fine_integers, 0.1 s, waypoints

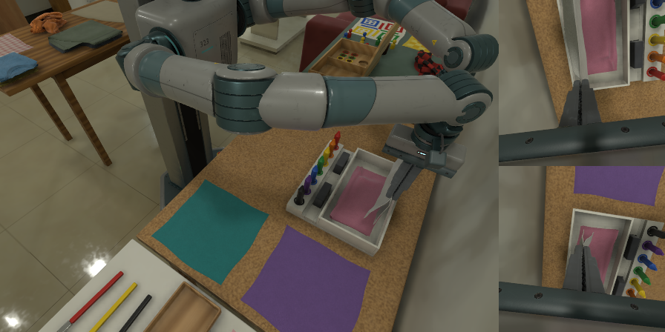R 759 -159 186, 1 0 -100, -100 0 -1, 2. L 759 26 181, 0 0 -100, -100 0 0, 2. Base. Camera 685 -657 711, -36 55 -76, 83 55 0
75861,-15935,18649,-22221,22157,-95,229,75916,2580,18121,-22193,22170,-30,244,0,0,0

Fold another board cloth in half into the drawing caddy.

76447,-16153,17325,-22258,22170,-94,0,76474,2418,16715,-22203,22169,17,0,11,-5,1
